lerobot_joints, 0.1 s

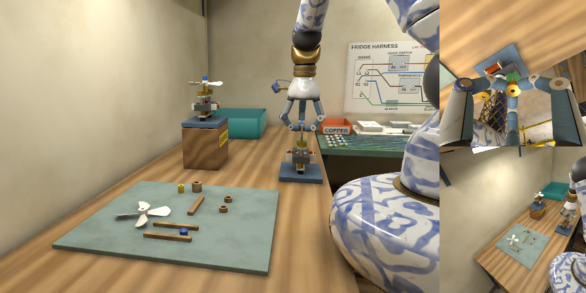R joints 19 30 -40 109 24 49 70, 336 -340 118, 1 -2 -100, -78 -63 1, 19, tips 0 -18 132, 15 8 132, -15 8 132. Torso joints 492. Base. Camera 211 558 290, 37 -90 -24, -92 -38 -1
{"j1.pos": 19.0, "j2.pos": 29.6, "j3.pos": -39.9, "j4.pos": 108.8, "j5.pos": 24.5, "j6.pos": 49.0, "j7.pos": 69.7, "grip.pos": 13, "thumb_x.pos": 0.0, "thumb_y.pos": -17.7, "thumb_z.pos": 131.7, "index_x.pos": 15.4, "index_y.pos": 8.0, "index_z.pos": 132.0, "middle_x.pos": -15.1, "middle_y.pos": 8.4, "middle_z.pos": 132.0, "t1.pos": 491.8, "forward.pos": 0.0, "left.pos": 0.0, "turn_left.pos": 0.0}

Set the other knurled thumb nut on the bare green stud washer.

{"j1.pos": 18.9, "j2.pos": 30.2, "j3.pos": -39.7, "j4.pos": 109.1, "j5.pos": 24.6, "j6.pos": 48.1, "j7.pos": 69.8, "grip.pos": 3, "thumb_x.pos": 0.0, "thumb_y.pos": -12.1, "thumb_z.pos": 128.9, "index_x.pos": 6.4, "index_y.pos": 3.3, "index_z.pos": 126.7, "middle_x.pos": -6.2, "middle_y.pos": 3.5, "middle_z.pos": 126.7, "t1.pos": 491.8, "forward.pos": 0.0, "left.pos": 0.1, "turn_left.pos": 0.0}
